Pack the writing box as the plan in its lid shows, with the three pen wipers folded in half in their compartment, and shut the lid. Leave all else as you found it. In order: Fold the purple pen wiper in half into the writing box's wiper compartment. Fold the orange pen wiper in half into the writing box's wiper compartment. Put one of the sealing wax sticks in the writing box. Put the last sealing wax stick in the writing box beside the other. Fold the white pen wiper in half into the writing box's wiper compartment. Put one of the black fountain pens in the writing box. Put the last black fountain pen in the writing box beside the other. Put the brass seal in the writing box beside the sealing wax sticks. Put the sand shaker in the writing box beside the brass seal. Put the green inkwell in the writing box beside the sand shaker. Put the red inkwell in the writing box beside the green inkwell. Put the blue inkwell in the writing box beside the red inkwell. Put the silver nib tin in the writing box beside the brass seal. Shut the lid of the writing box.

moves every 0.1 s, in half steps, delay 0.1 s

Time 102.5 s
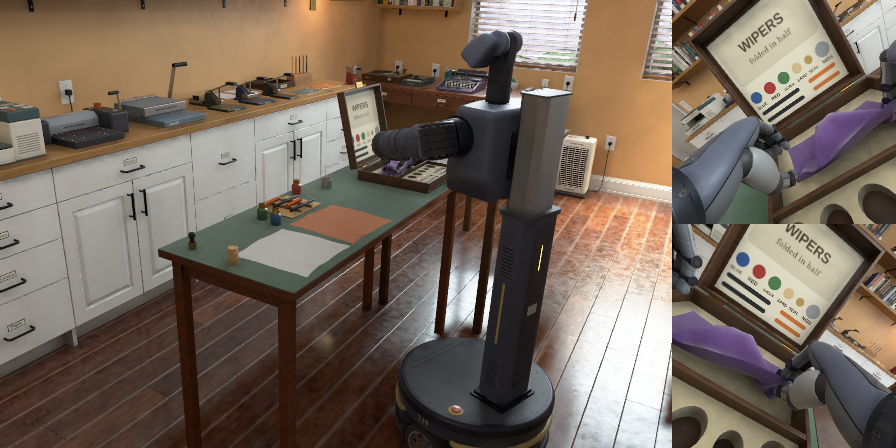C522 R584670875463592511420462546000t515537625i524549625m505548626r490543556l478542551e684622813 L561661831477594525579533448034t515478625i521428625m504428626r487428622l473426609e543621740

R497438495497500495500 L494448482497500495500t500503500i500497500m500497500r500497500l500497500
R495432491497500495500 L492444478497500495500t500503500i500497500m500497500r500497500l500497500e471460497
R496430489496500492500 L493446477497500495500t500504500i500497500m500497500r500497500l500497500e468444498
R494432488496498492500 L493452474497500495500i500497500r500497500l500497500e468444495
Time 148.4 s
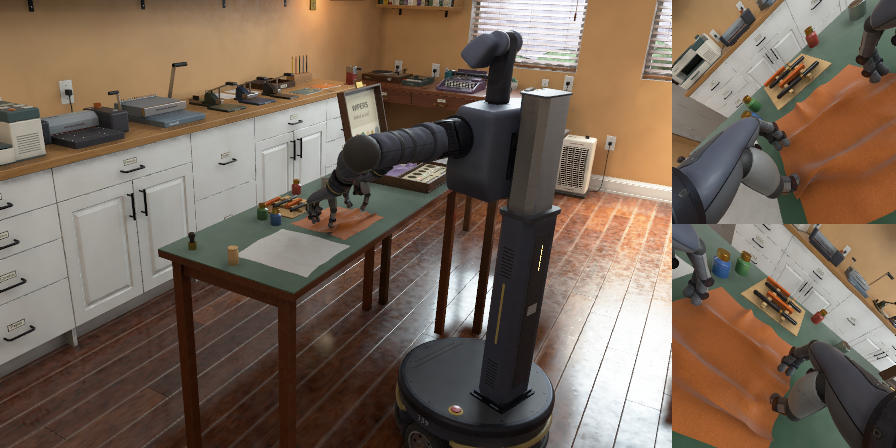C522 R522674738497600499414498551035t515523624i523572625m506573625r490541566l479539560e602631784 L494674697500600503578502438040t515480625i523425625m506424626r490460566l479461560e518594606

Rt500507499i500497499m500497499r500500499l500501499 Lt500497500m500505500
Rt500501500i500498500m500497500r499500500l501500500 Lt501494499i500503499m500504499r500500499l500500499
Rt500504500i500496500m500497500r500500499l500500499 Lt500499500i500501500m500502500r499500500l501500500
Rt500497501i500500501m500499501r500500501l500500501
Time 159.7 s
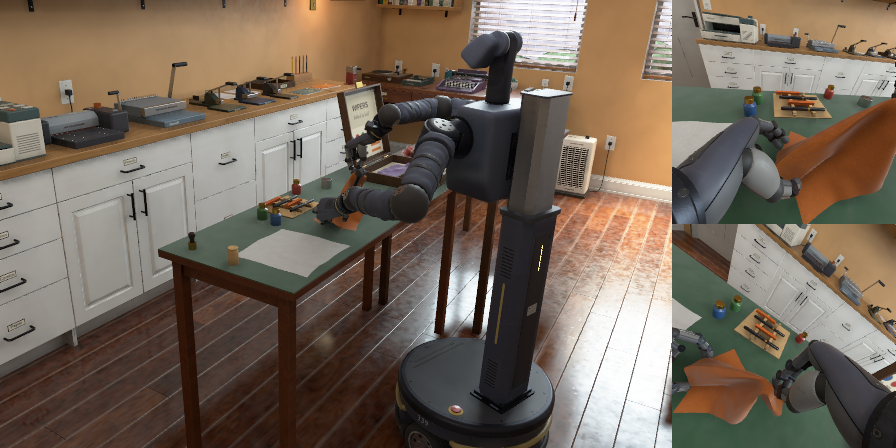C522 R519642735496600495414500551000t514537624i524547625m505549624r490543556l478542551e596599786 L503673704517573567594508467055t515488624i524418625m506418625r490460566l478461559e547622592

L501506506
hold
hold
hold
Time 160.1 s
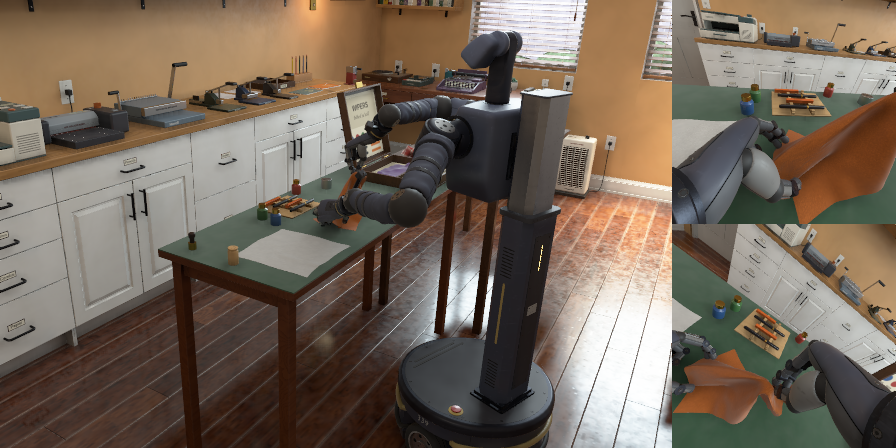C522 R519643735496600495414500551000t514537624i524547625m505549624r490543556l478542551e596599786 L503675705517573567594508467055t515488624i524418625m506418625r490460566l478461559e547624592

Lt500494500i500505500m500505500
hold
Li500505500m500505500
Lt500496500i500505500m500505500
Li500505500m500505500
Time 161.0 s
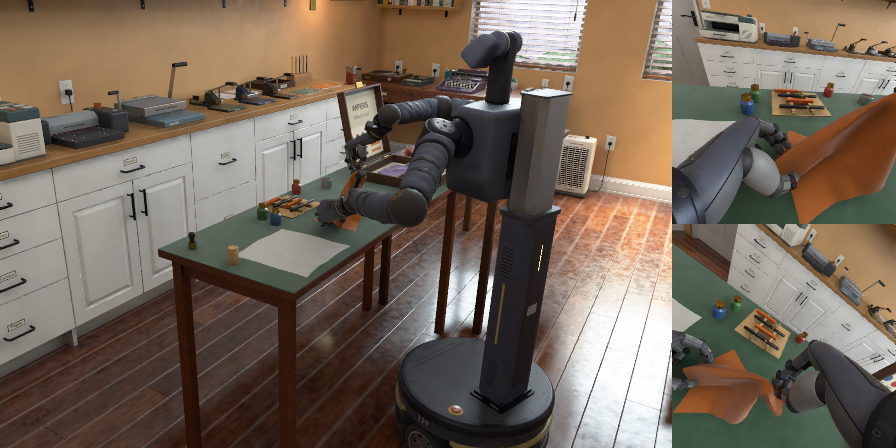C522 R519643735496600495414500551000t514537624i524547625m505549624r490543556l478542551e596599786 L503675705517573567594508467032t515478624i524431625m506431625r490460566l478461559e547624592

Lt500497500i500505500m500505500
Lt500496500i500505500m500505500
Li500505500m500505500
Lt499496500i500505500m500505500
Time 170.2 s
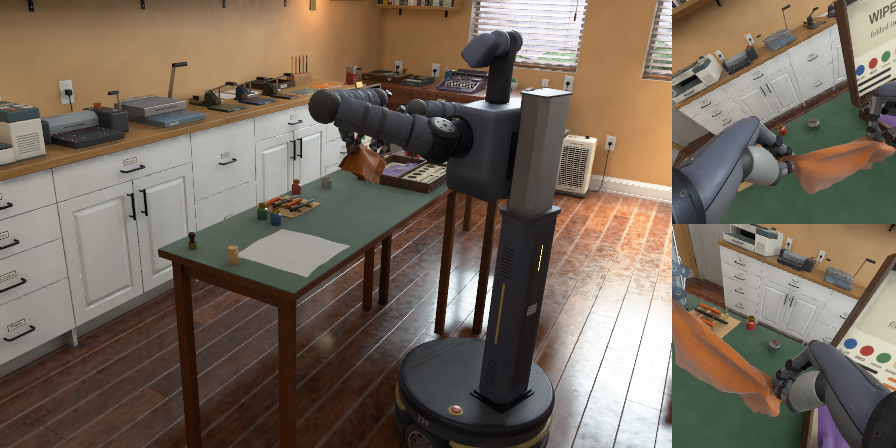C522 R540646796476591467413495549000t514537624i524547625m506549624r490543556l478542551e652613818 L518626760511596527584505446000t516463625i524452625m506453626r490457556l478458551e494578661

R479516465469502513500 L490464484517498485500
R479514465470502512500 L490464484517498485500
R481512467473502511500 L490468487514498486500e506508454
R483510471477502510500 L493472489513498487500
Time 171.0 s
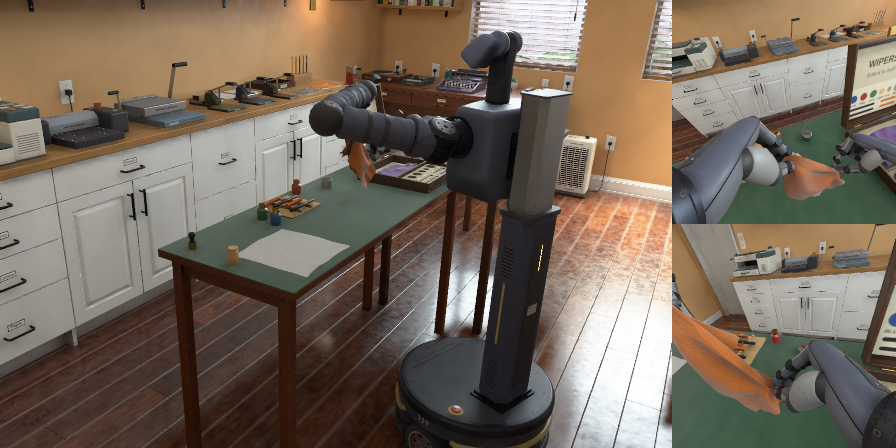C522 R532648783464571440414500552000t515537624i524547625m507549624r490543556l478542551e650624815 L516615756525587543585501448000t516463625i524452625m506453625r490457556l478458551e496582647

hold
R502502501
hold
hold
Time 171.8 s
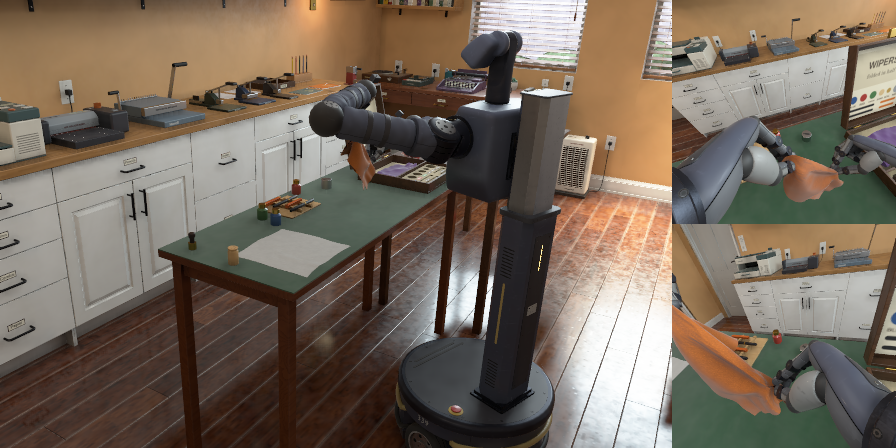C522 R532649783463571440415499552000t514537624i523550625m506550624r490542558l479541553e650624815 L516615756526587543585501448000t516463625i524452625m506453625r490457556l478458551e496582647

R503500505497500500500t501491501i500515500m499514501r500499506l500499503
R503498505t500493501i500510499m500508501l500500502
R505496507497500503500t500489501i500511500m500511501r500500502
R504494508496500502500t500496500i500503500m500503500l500500502
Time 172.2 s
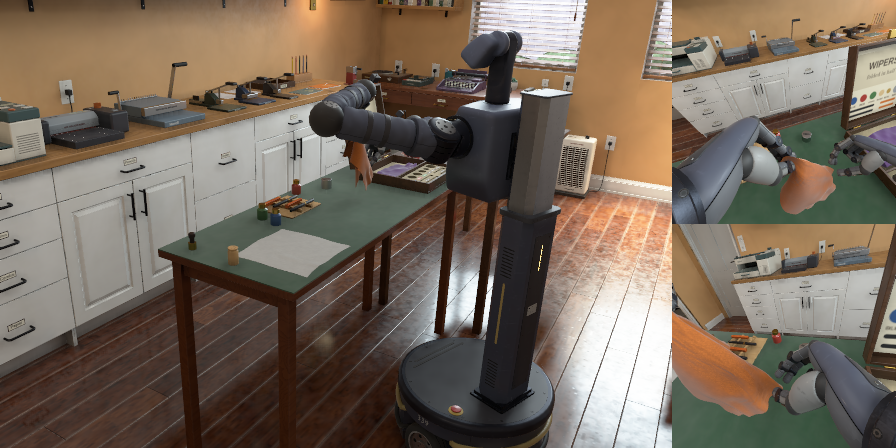C522 R533649784463570439415500552017t515531624i524563625m506563625r490540565l478540558e652624815 L516614756526586543585501448000t516463625i524452625m506453625r490457556l478458551e496582647

R505494509496500502500t500490500i500508500m500509500
R507492511496500502500t500497500i500502500m500503500
R510490513496500502500t500490500i500510500m500510500e515492504
R510486516495500503500t500497500i500503500m500503500e515490504
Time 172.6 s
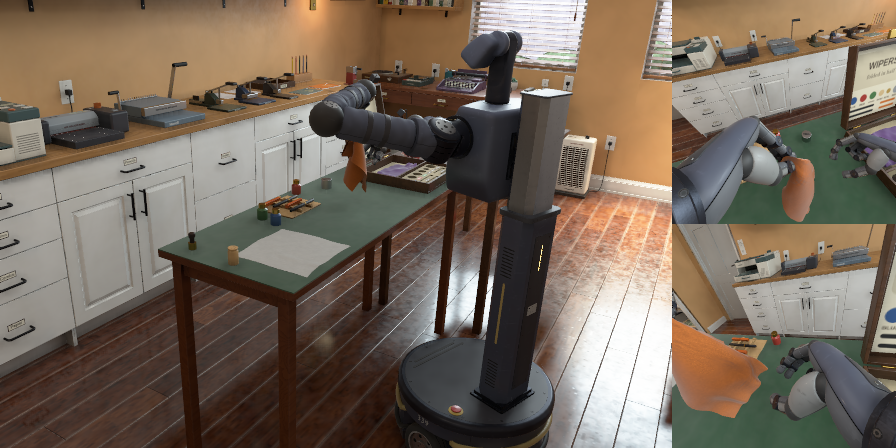C522 R534647786461567437415500552032t515523624i524570625m506571625r490540566l478539559e654624816 L515615756526586543585500448000t516463625i524452625m506453625r490457556l478458551e496582647

R512482517495500503500t500490500i500510500m500510500
R512482520495500503500t500497500i500503500m500502500
R512484520t500490500i500510500m500510500
R512484517496500502500t500497500i500502500m500502500
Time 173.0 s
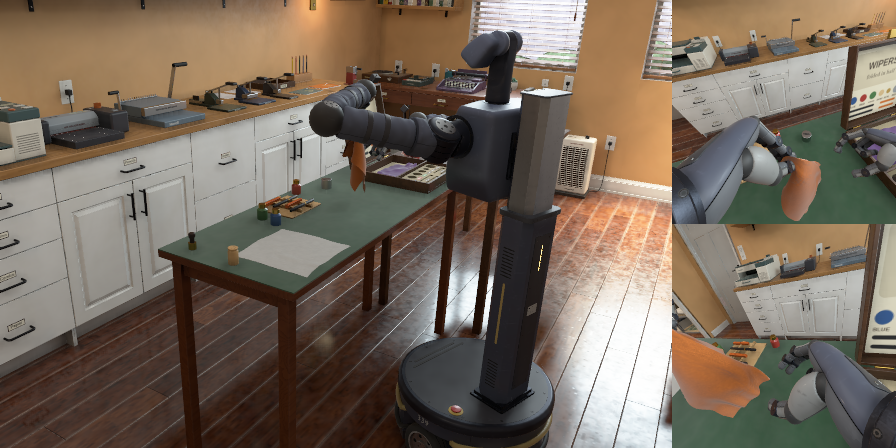C522 R537643790460564434415500552048t515515624i524579625m506579625r490540566l478539559e657623816 L516615756526586543585500448000t516463625i524452625m506453625r490457556l478458551e496582647

R508488512t500492500i500507500m500508500
R505494507499500502500m500505500
hold
R500498500
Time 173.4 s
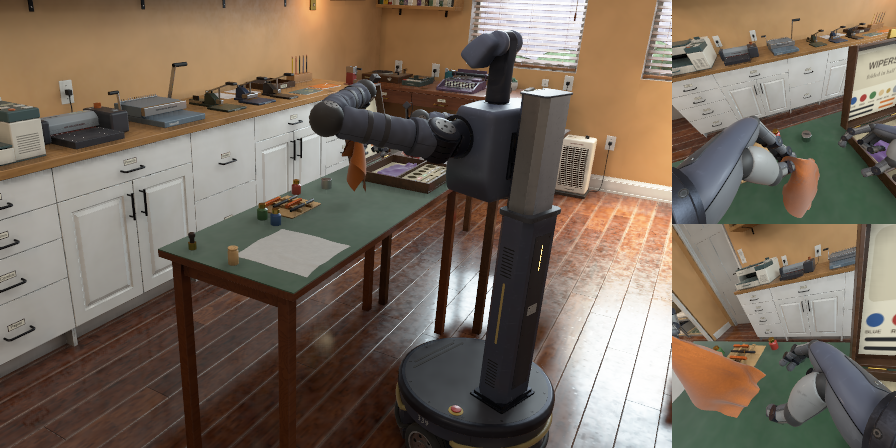C522 R538641793459562433415500552064t515507625i524586625m506587625r490540566l478539559e659622816 L516615756526586543585500448000t516463625i524452625m506453625r490457556l478458551e496582647

hold
hold
hold
hold
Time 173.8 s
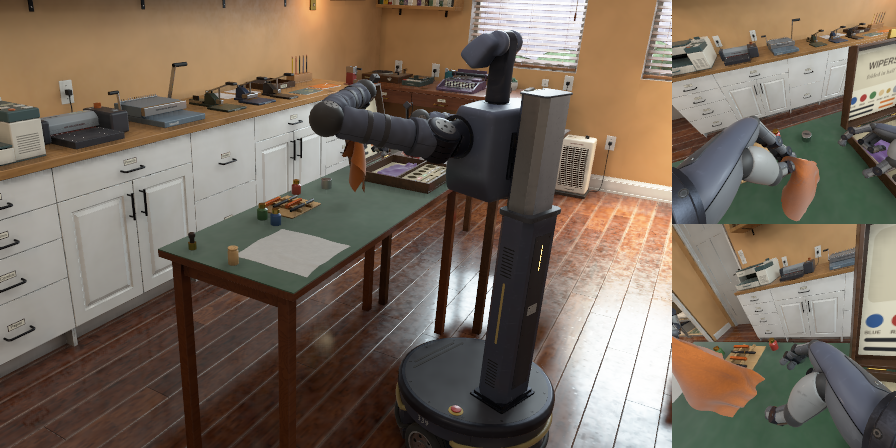C522 R538641793459562433415500552066t515506625i524587625m506587625r490540566l478539559e659622816 L516615756526586543585500448000t516463625i524452625m506453625r490457556l478458551e496582647

hold
hold
hold
hold
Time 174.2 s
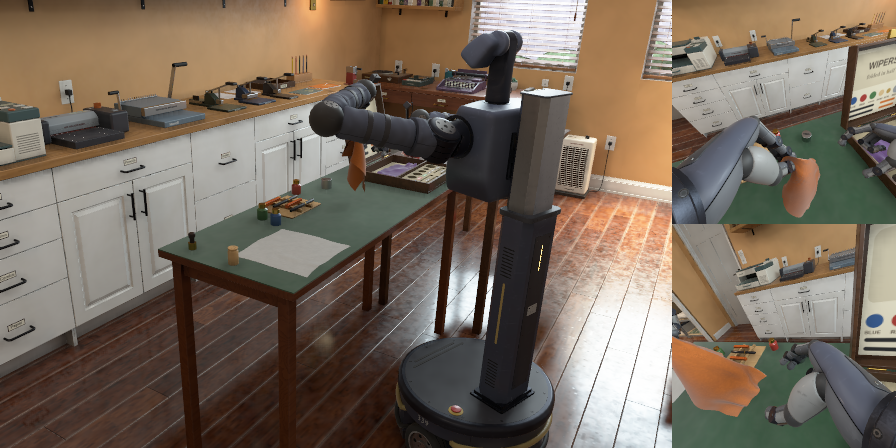C522 R538641793459562433415500552066t515506625i524587625m506587625r490540566l478539559e659622816 L516615756526586543585500448000t516463625i524452625m506453625r490457556l478458551e496582647

hold
hold
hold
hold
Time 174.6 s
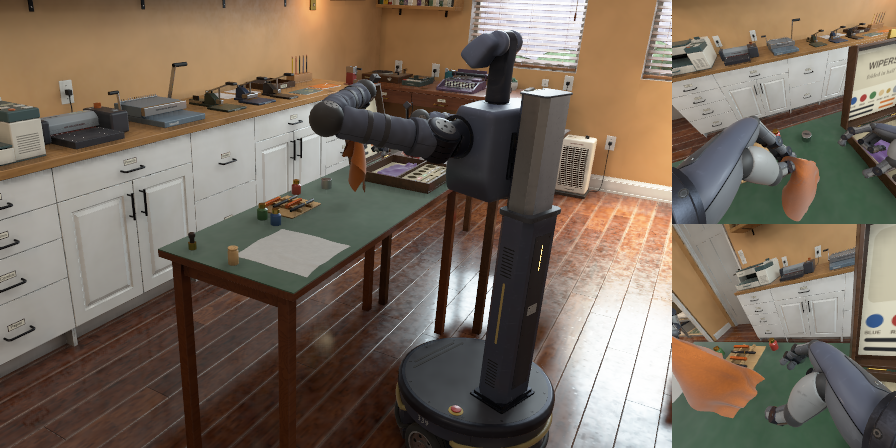C522 R538641793459562433415500552066t515506625i524587625m506587625r490540566l478539559e659622816 L516615756526586543585500448000t516463625i524452625m506453625r490457556l478458551e496582647

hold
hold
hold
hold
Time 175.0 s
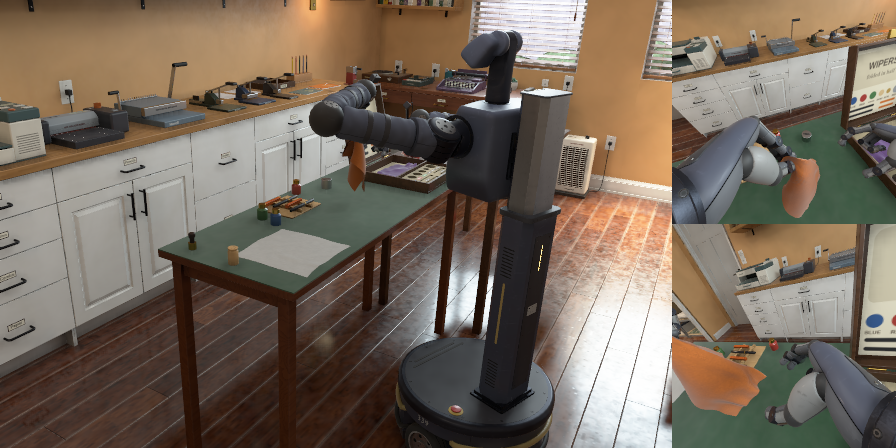C522 R538641793459562433415500552066t515506625i524587625m506587625r490540566l478539559e659622816 L516615756526586543585500448000t516463625i524452625m506453625r490457556l478458551e496582647

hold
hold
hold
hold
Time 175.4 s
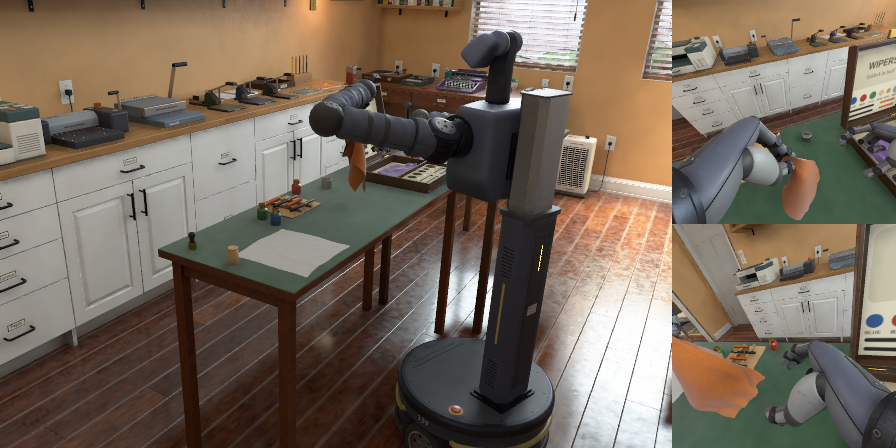C522 R538641793459562433415500552066t515506625i524587625m506587625r490540566l478539559e659622816 L516615756526586543585500448000t516463625i524452625m506453625r490457556l478458551e496582647

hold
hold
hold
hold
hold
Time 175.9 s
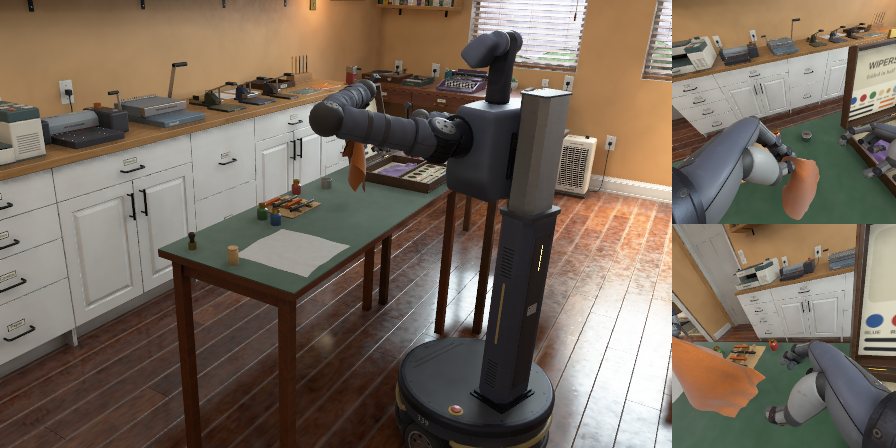C522 R538641793459562433415500552066t515506625i524587625m506587625r490540566l478539559e659622816 L516615756526586543585500448000t516463625i524452625m506453625r490457556l478458551e496582647

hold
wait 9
R500500500499500502500 L500498500500502500500
R500502500 L499498502500506500500
R500504500496500502500 L495500503500512500500
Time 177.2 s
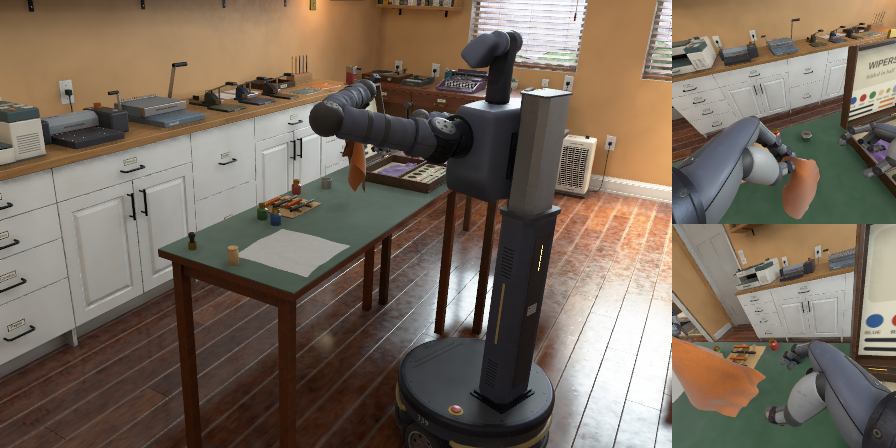C522 R538641793459562433415500552066t515506625i524587625m506587625r490540566l478539559e659623816 L516614756526586543585500447000t516463625i524452625m506453625r490457556l478458551e496582646

R500504500496500502500i500501500 L492500504500516500500
R498506499495500503500 L491498505500520500500
R498506499495500503500t500499500 L491498505500524500500
R500506497493500502500 L489498504500524500500
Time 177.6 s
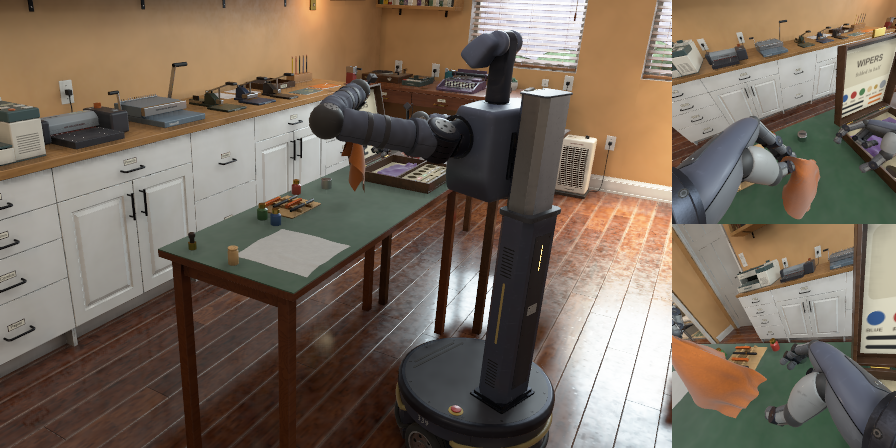C522 R538642792458559431415500552066t515506625i524588625m506587625r490540566l478539559e659625816 L514614757532587539577500437000t516463625i524452625m506453625r490457556l478458551e496584645

R500506497492500504500m500501500 L489500504500524500500
R500506497493500505500 L489500507500524500500
R498506499495500503500i500501500 L491498508500526500500
R498506499495500503500 L492498507500526500500
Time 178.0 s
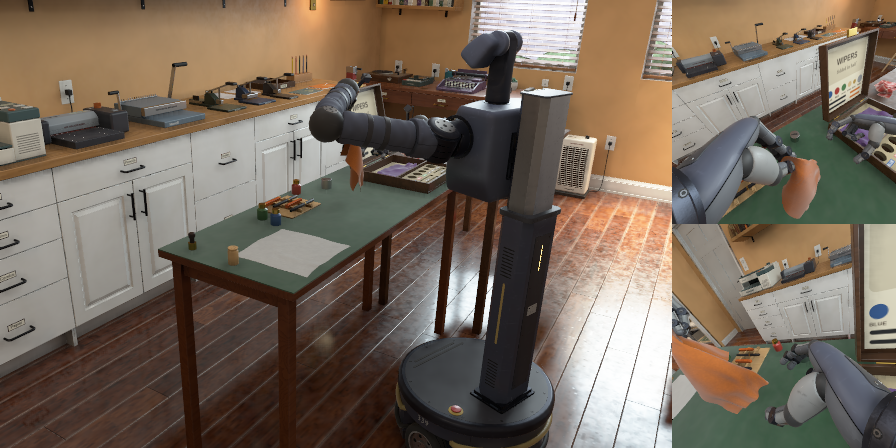C522 R538643792456554428415500552067t515505625i524588625m506588625r490540566l478539559e660627815 L512614758538587532565500424000t516463625i524452625m506453625r490457556l478458551e496585645

R498506496493500505500 L491498505500524500500
R500506497493500505500 L491500505500524500500
R500508497493500505500t500499500m500501500 L489500507500524500500
R498506499495500503500 L489498507500524500500
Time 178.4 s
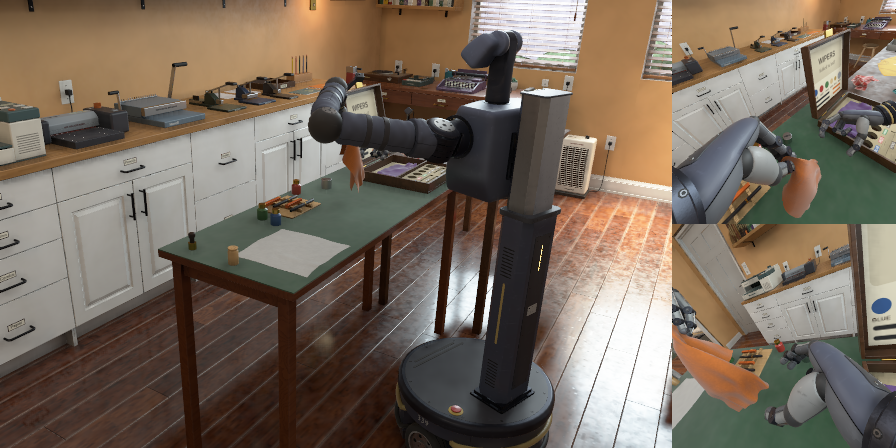C522 R537644791455549426415500552068t515505625i524588625m506588625r490540566l478539559e660630814 L510614759543587525549500413000t516463625i524452625m506453625r490457556l478458551e495586647

R498506499493500502500 L491498505500524500500e497498513
R498506499493500502500 L492500507500522500500e497494516
R500506497495500503500i500501500 L493500505500520500500e496500517
L495500503500514500500
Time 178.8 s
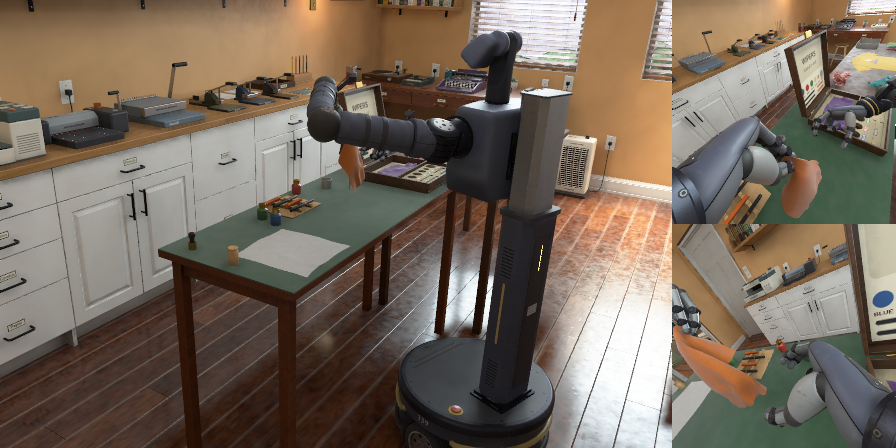C522 R537646791454545424415500552069t515505625i524588625m506589625r490540566l478539559e660633813 L508614760547587517534500406000t516463625i524452625m506453625r490457556l478458551e494586650

R500502500499500502500 L496500502500508500500
L500500500500504500500
hold
hold
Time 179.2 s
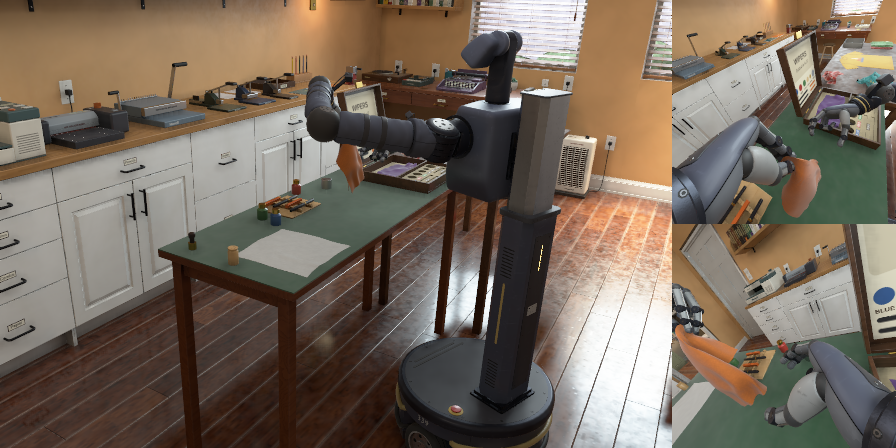C522 R537646791453544423415500552069t515505625i524589625m506589625r490540566l478539559e660634812 L508614760548587514529500404000t516463625i524452625m506453625r490457556l478458551e494586651

L500498500
hold
hold
hold
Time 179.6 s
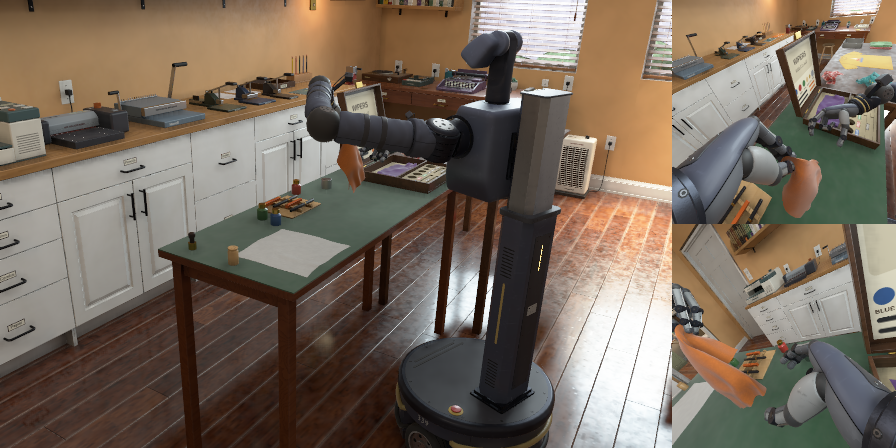C522 R537646791453544423415500552069t515505625i524589625m506589625r490540566l478539559e660633812 L508614760548587514529500404000t516463625i524452625m506453625r490457556l478458551e494586651

hold
hold
hold
hold
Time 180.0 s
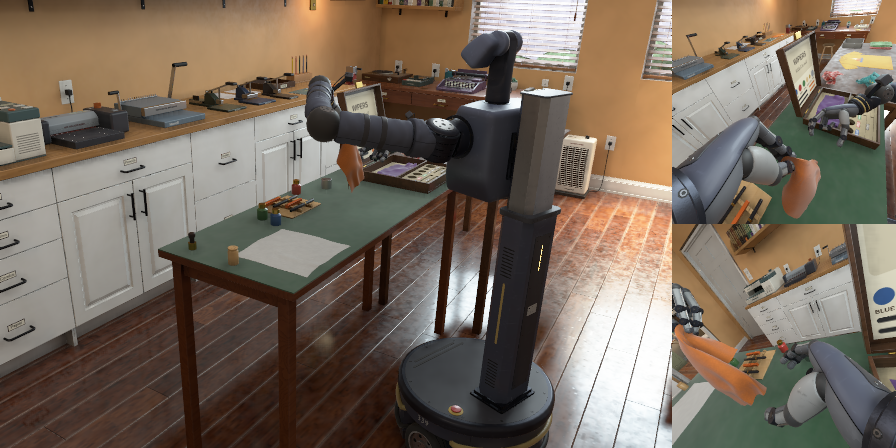C522 R537646791453544423415500552069t515505625i524589625m506589625r490540566l478539559e660633812 L508614760548587514529500404000t516463625i524452625m506453625r490457556l478458551e494586651

hold
hold
hold
R501500496500504500500
R503500490503508500500
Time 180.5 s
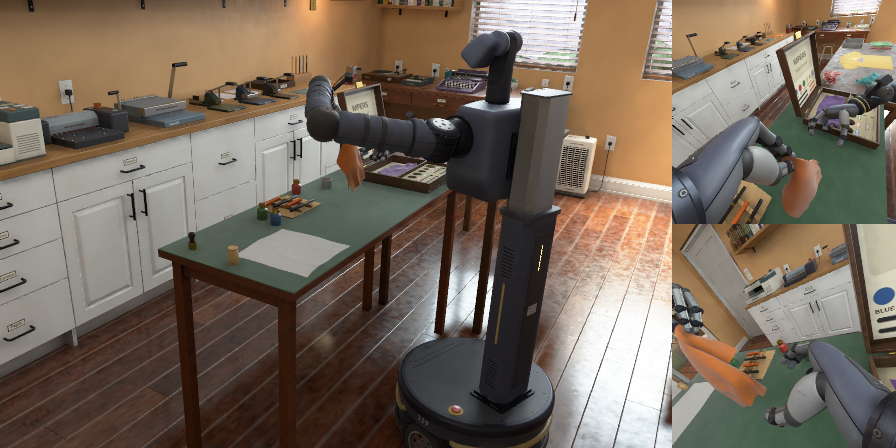C522 R537646790452544424415500553069t515505625i524589625m506589625r490540566l478539559e660633812 L508614760548587514529500404000t516463625i524452625m506453625r490457556l478458551e494586651

R504500483507516501500
R505500478510520500500
R505500471510522500500
R502498468510526500500
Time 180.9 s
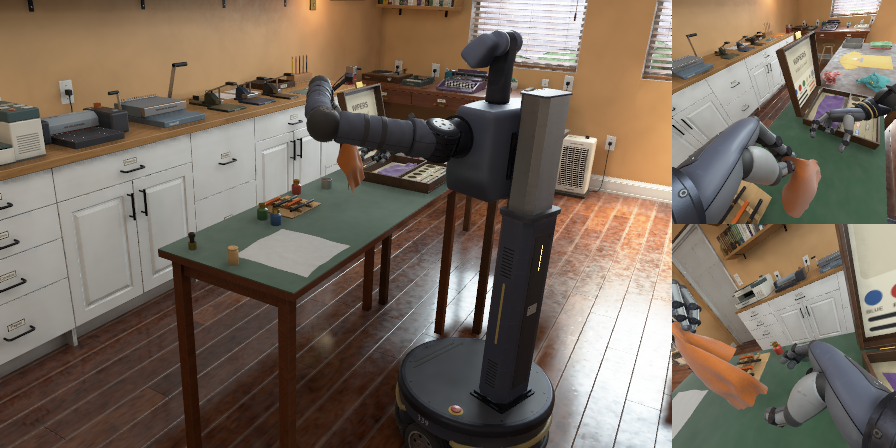C522 R537646786443548434423496564069t515505625i524589625m506589625r490540566l478539559e663632813 L508614760548587514529500404000t516463625i524452625m506453625r490457556l478458551e494586651

R499498469510530500500
R500498472511532499500
R499498473511530499500
R496498473510528498500
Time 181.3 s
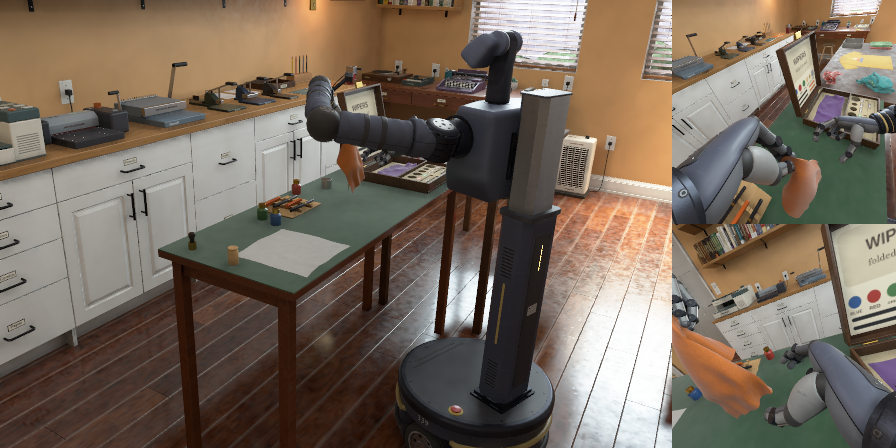C522 R537646781431553451438491578069t515505625i524589625m506589625r490540566l478539559e661645806 L508614760548587514529500404000t516463625i524452625m506453625r490457556l478458551e494586651

R493500474510524498500
R490500474508520496500
R492502475505516497500
R490500477504510498500
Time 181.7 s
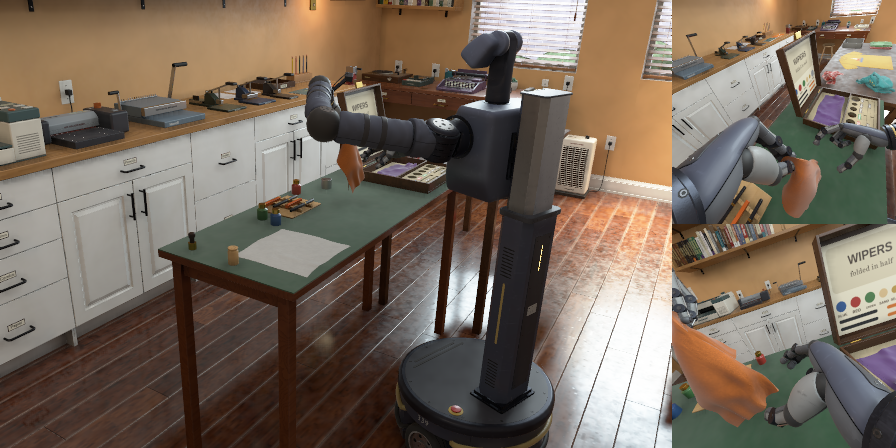C522 R535646776425557465451488586069t515505625i524589625m506589625r490540566l478539559e653653800 L508614760548587514529500404000t516463625i524452625m506453625r490457556l478458551e494586651

R491502480503506500500
R488504483 L500500500
R484508485
R481512485
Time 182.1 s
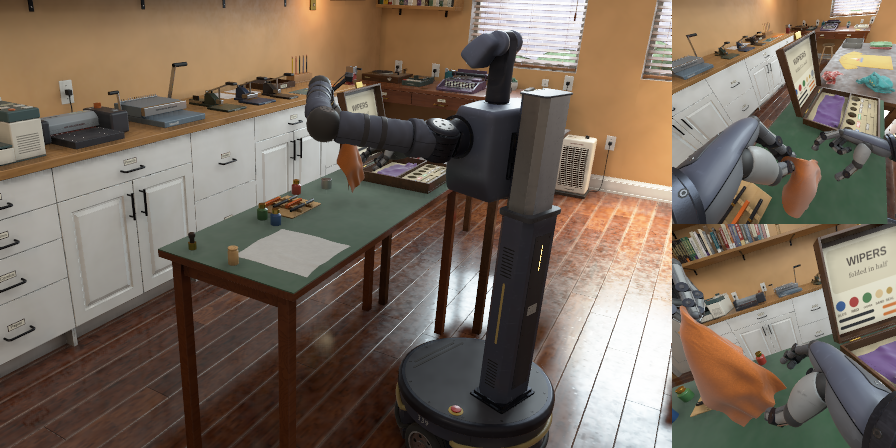C522 R532647772425557468453487587069t515505625i524589625m506589625r490540566l478539559e648655796 L508614760548587514529500404000t516463625i524452625m506453625r490457556l478458551e494586651

R479516488
R478518492
R478518492
R478518495
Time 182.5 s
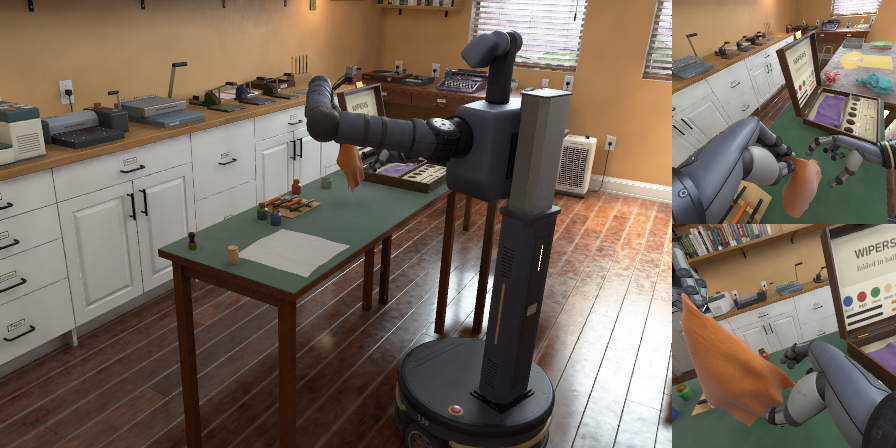C522 R528651770425557468453487587069t515505625i524589625m506589625r490540566l478539559e645657794 L508614760548587514529500404000t516463625i524452625m506453625r490457556l478458551e494586651

R483516496
R487512497
R493508499
R497502500
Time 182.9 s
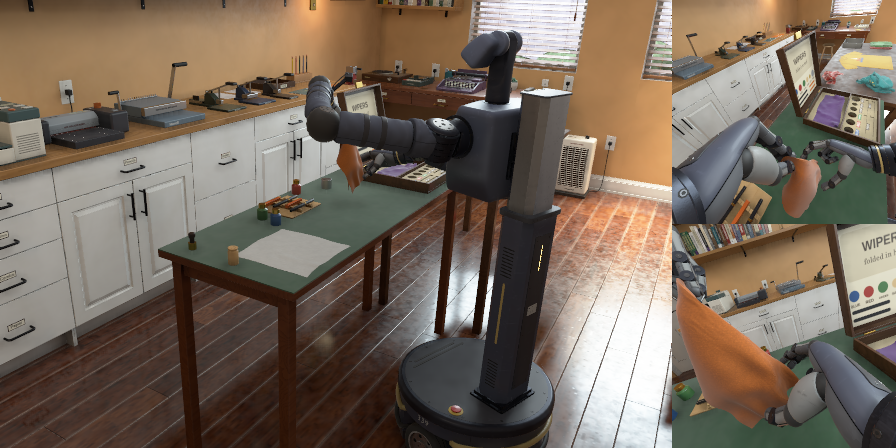C522 R525653770425558468453487587069t515505625i524589625m506589625r490540566l478539559e643658792 L508614760548587514529500404000t516463625i524452625m506453625r490457556l478458551e494586651

hold
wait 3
Rt500504500i500495500m500495500
hold
Rt500504500i500495500m500495500
